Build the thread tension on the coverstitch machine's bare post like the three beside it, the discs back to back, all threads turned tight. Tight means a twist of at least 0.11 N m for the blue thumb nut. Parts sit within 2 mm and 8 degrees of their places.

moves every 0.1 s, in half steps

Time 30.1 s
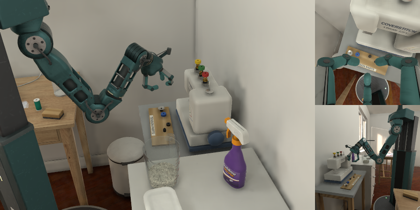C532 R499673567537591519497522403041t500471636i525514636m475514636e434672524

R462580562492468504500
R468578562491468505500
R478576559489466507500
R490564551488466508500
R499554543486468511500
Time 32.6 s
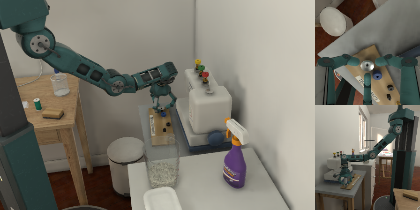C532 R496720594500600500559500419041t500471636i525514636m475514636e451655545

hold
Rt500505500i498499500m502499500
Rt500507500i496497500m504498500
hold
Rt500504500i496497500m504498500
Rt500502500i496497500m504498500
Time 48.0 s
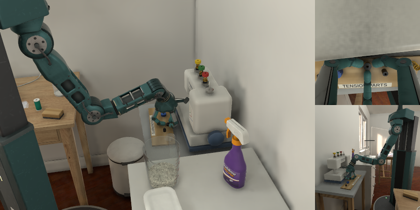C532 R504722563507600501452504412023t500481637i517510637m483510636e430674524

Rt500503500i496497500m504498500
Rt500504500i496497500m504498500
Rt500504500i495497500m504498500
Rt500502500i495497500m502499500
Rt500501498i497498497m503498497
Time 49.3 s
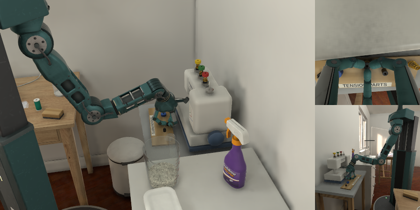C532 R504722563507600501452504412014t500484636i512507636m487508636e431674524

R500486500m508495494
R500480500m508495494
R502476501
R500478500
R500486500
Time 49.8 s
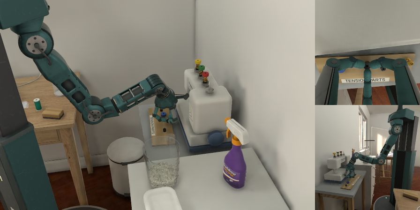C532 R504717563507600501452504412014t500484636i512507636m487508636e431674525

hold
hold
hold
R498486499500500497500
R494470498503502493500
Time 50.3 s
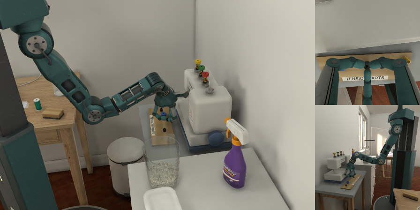C532 R504714563508600501452505412014t500484636i512507636m487508636e431674525

R482450491509504486500
R468432479514506480500m508494494
R461416468516508474500m508494494
R462408461517510473500m508494494
R480402458515510476500i493495495m508494494
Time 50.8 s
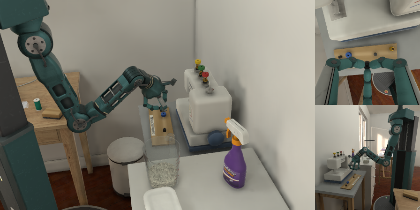C532 R496694557529595513450527418014t500484636i512507636m487508636e418678519

R503400458508510481500i493495495m508494494
R523402459503508487500i493495495m507494494
R534404461500508490500i493495495m507494494
R542404462499508492500i493495495m507494494
R544404461499508492500i493495495m507494494
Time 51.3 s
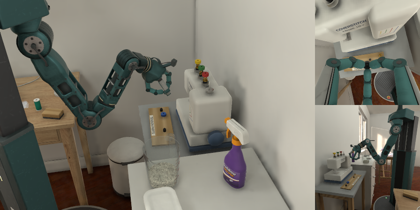C532 R504668546541590513447535423014t500484636i512507636m487508636e429675518

R549408462500508490500i493495495m507493494
R556414463501508493500i494495495m507493494
R568426467498508506500i494495495m507493494
R578440471494508521500i494495495m507493494
R588454474492508532500i494495495m507493494
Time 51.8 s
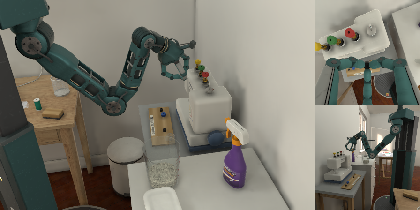C532 R521648537536593508440530426014t500484636i512507636m487508636e455660517

R593466478492506535500i494495495m507493494
R590474481492506535500i494495495m507493494
R585484481492506532500i494495495m507493494
R567504487493504525500i494495495m507493494
R546522494496502517500i494495495m507493494
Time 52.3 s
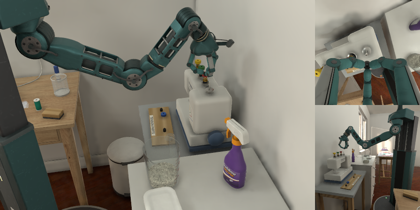C532 R542645532507600500431505428014t500484636i512507636m487508636e475633516

R527532499498500509500i494495495m507493494
R514532501499500504500i494495495m507493494
R506520502i494495495m507493494
R502508501500500500500i494495496m507493494
Ri494495496m507493494
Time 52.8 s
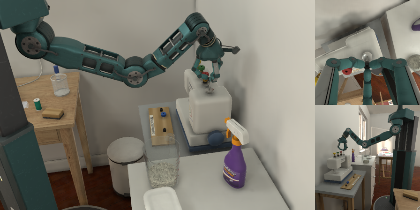C532 R544650532503600500431502428014t500484636i512507636m487508636e477631516

Ri494495496m507493494
Rt500505497i497497498m505494496
R499504502i497497497m505494496
R499508502i497497497m505494496
R500508500i497497497m505494496
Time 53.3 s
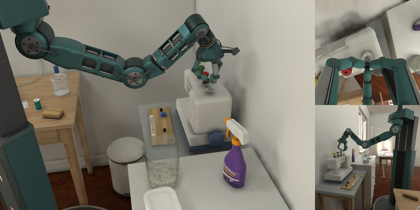C532 R544651532503600500431502428014t500484636i512507636m487508636e476632516

R500506500i497497498m505494496
R500504500i497497498m505494496
R500502500i497497498m505494496
Ri497497498m505494496
Ri497497498m505494496
Ri497497498m505494496
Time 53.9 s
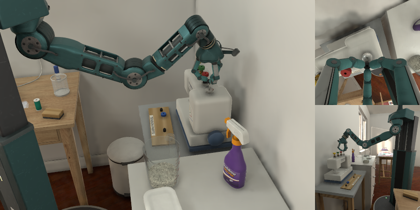C532 R544652532503600500431502428014t500484636i512507636m487508636e476632516

R500504500i497497498m505494496
R500506500i497497498m505494496
R500508500i497497498m505494496
R500510500i497497498m505494496
R500510500i498497498m505494496
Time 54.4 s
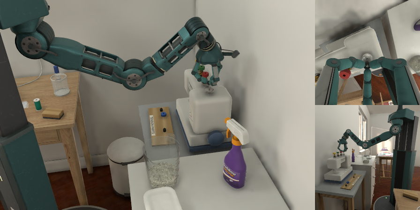C532 R544654532503600500431502428014t500484636i512507636m487508636e476633516

R503508500i498497498m505494496
R500506500i498497498m505494496
R496504499i497496497m505494495
R497504500t500505496i495495496m506493494
R502502501t500506496i494495495m506493494
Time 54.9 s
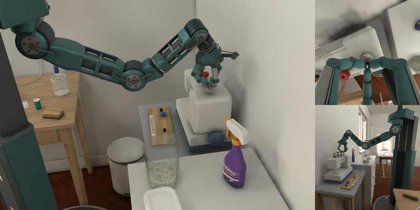C532 R544655532503600500431502428014t500484636i513507637m487507636e475634516

R501500498t500505496i495495496m505493495
R501500496t500504497i497496497m504494496
R500504497i497496497m504494496
R501510498t500505497i495495496m505494495
R501512498i496495496m505494495
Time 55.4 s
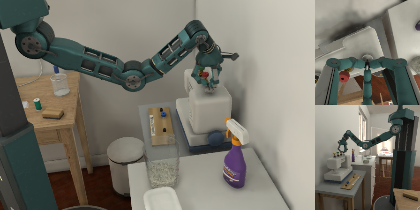C532 R544656532503600500431502428014t500484636i513507637m487508636e475635516

R501512498i496496497m504494496
R501512498i495495496m505494495
R501514498t500506496i494494495m506493494
R501512498i494494495m506493494
R501512498i494494495m506493494
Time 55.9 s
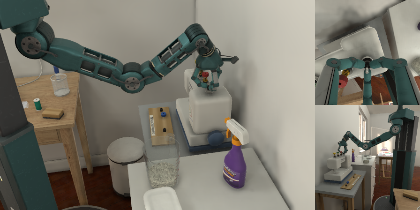C532 R544659532504600500431502428014t500484636i513507637m487508636e474636516

R501510498i494494495m506493494
Ri494494495m506493494
Ri494494495m506493494
Ri494494495m506493494
Ri494494495m506494495
Rt500503498i497497498m503497498
Rt500499500i500500501m499500500
Ri501501500
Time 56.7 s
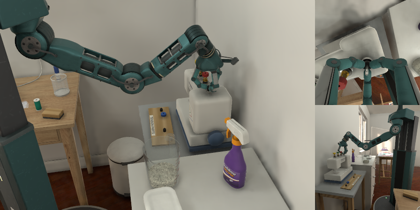C532 R544660532504600500431502428014t500484636i512507637m486508636e474637516

Rt500498500i502501500m498501500
Rt500497500i503502500m498501500
Rt500495500i504502500m496502500
Rt500494500i506504500m495503500
hold
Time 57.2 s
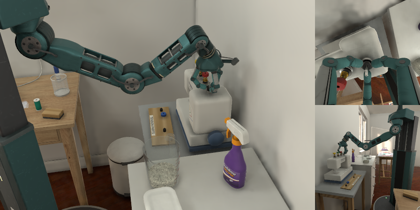C532 R544660532503600500431502428026t500478636i518510636m482510636e474637516

hold
hold
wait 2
R499492502m499500500
R499484502
R500466500
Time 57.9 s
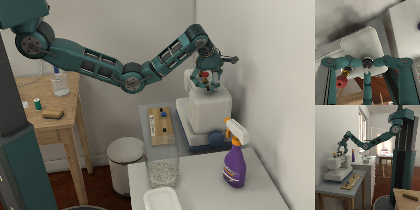C532 R544659532504600500431502428030t500476636i520512637m480512636e474636516

R500450500
R500438500
R500436500
R500448500
R500466500
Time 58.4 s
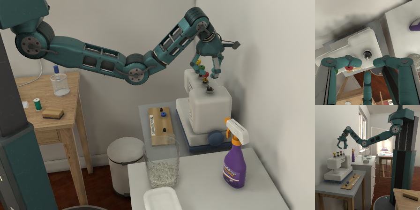C532 R544644532504600500431502428030t500476636i520512637m480512636e478628517

R500484500
hold
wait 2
Rt500496504i503502504m497502504
Rt500481513i516509513m484509513
Rt500464517i536521517m464521518
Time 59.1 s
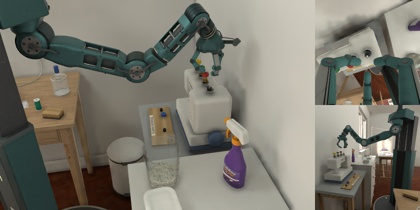C532 R544642532504600500431502428040t500471641i524514641m476514641e479626517

Rt500450512i545526512m455526512
Rt500458504i538522503m462522503
Rt500474499m478513498
Rt500489498i509505498
hold
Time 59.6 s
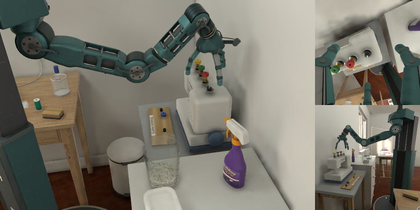C532 R544642532503600500431502428148t500417653i572541653m427542652e479626517

hold
R488502498501500496500t500507500i497498500m503498500
R473506499503502490500t500515500i492495500m508495500
R451512497505502481500t500513500i489494500m510494500
R433514497506504474500t500509500i490494500m510494500
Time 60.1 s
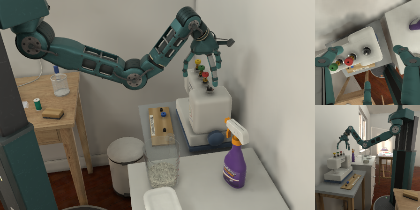C532 R539644532512599502431509429132t500428653i565538653m434538653e474635516

R417520497505504468500t500505500i490494500m510494500
R412524498508504465500i490494500m510494500
R416534496509504464500t500504500i490494500m510494500
R423542497506506467500t500505500i490494500m510494500
R426556499505506481500t500507500i490494500m510494500
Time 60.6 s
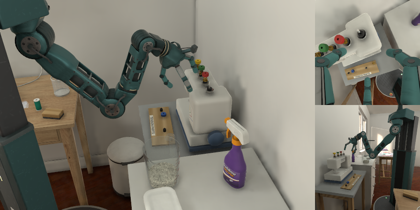C532 R519651531543590507435536433105t500435653i551529653m449530653e451663514

R431572503504506495500t500508500i490494500m510494500
R442588505503506505500t500509500i490494500m510494500
R452598505502506510500t500509500i490494500m510494500
R459602506503506513500t500508500i490494500m510494500
R464604507503508513500t500509500i489494500m511494500
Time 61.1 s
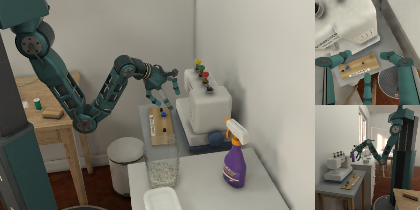C532 R504674532540591507430536438074t500448653i536521653m463521653e424677514

R472604509503508513500t500512500i489494500m511494500
R482604509502508517500t500512500i489494500m511494500
R504598511500510526500t500512500i491495500m510494500
R523590513496510533500t500512500i495497500m505497500
R533576514495508532500t500513500i496498500m504498500
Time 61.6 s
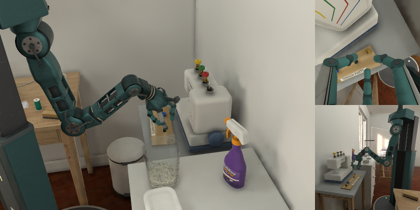C532 R501701535522597505419521444041t500466653i522513653m478513653e416679515

R529560508494506526500t500502499i497498499m503498499
R516544505496504517500t500504498i492496497m508495497
R506532502498502509500t500504500i499500500m501500500
R500518500499500504500t500505500i497498499m503498499
Rt500507498i494496497m506496497
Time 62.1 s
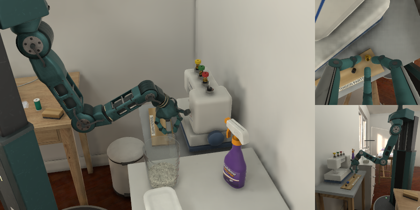C532 R505712536507600501416506447028t500475652i518510652m482510652e424677516

Rt500502501i502501501m498501501
Rt500500501
R500500500
R500508500i503502501m497502501
R500518500
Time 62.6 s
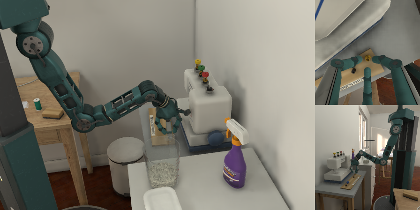C532 R505713536507600501416506446029t500476653i519511652m481511653e424677516

R500524500
R501524498
R500522500
R500518500
R500512500
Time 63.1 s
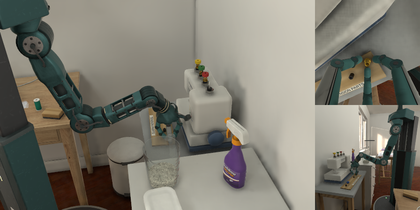C532 R505719536507600501416506446030t500476653i520512653m480512653e423677516

R500504500
hold
Rt500503500i497498500m502499500
Rt500505500i495497500m504498500
Rt500505500
Rt500505500i495497500m504497500
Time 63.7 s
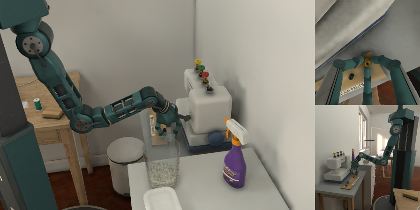C532 R505719536507600501416506446024t500480653i517510653m481511653e423677516

Rt500505500i496498500m505497500
Rm505497500
Rt500501500m503498500
Rt500504498i494497497m506496497
Rt500507497i491495495m509495495
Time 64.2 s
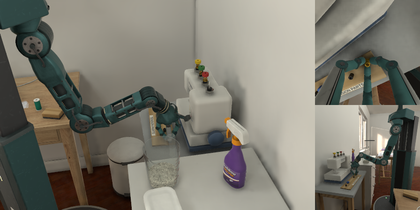C532 R505719536507600501416506446014t500485652i512507652m485508653e423677516

Rt500508497i490494495m509495495
hold
hold
Rt500506497i492496496m507496497
R500496500t500505498i494496497m505497498
R500490500t500504498i495497497m504497498
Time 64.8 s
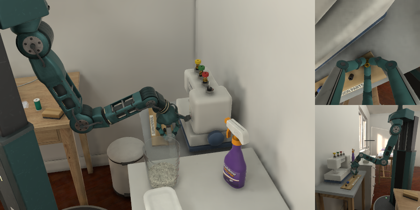C532 R505719536507600501416506446011t500487652i511506652m487508652e422677516

R500484500i495497498m504498498
R500480500t500503498i496498498m503498498
R500478500m502498499
R500478500t500503499
R500486500t500504498i495497497m504498498
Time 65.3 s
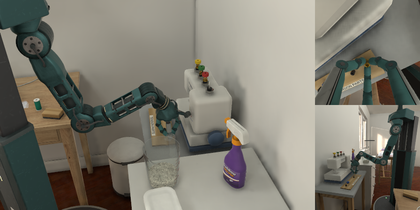C532 R505714536507600501416506446012t500486652i511506652m486508652e424677516

Rt500505498i494496497m505497498
hold
hold
R500486500500500497500i495497497
R496470499501500493500
